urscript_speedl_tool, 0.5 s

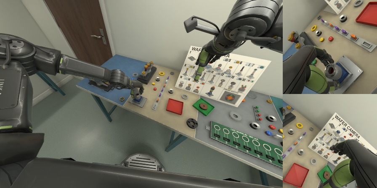R 238 241 330, 0 100 0, 42 0 91, 96, tips 15 -12 123, 21 106 124, 4 106 125, -13 107 122, -28 104 102. L -29 478 387, 0 100 -2, -68 -1 -74, 43, tips 16 -18 124, 25 -76 125, 7 -77 125, -10 -43 56, -22 -41 51. Base. Head 6 50. Camera 547, 0 77 64, 100 0 0

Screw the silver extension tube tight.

speedl(in_tool([0.000, 0.000, 0.000, 0.00, 0.00, 0.00]), a=5) # right
rq_move(0) # right
set_thumb([0.000, 0.000, 0.000]) # right
set_index([0.000, 0.000, 0.000]) # right
set_middle([0.000, 0.000, 0.000]) # right
set_ring([0.000, 0.000, 0.000]) # right
set_little([0.000, 0.000, 0.000]) # right
speedl(in_tool([-0.002, -0.003, -0.001, 0.01, 0.00, -1.94]), a=5) # left
rq_move(119) # left
set_thumb([-0.002, -0.001, 0.000]) # left
set_index([-0.003, 0.000, 0.000]) # left
set_middle([0.000, 0.002, 0.000]) # left
set_ring([0.000, 0.006, 0.013]) # left
set_little([0.000, 0.001, 0.010]) # left
set_base([0.000, 0.000, 0.000])
set_head([0.00, 0.00])
